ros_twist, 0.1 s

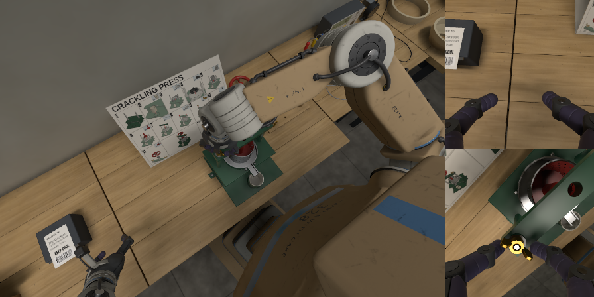R 382 -33 249, 0 0 -100, -83 -55 0, 28, tips 0 -25 146, 0 20 147. L 393 371 200, 50 -4 -87, -7 -100 0, 52, tips 0 35 146, 0 -34 147. Base. Camera 232 109 855, 24 -24 -94, -69 -73 1

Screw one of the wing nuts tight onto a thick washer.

right_twist: {linear: {x: 0.006, y: 0.004, z: 0.001}, angular: {x: -0.01, y: 0.00, z: -0.08}}
right_gripper: {position: 0.009}
right_thumb: {thumb_x: 0.000, thumb_y: 0.018, thumb_z: 0.001}
right_index: {index_x: 0.000, index_y: -0.015, index_z: 0.000}
left_twist: {linear: {x: 0.000, y: 0.000, z: 0.000}, angular: {x: 0.00, y: 0.00, z: 0.00}}
left_gripper: {position: 0.053}
left_thumb: {thumb_x: 0.000, thumb_y: 0.000, thumb_z: 0.000}
left_index: {index_x: 0.000, index_y: 0.000, index_z: 0.000}
cmd_vel: {linear: {x: 0.000, y: 0.000}, angular: {z: 0.00}}
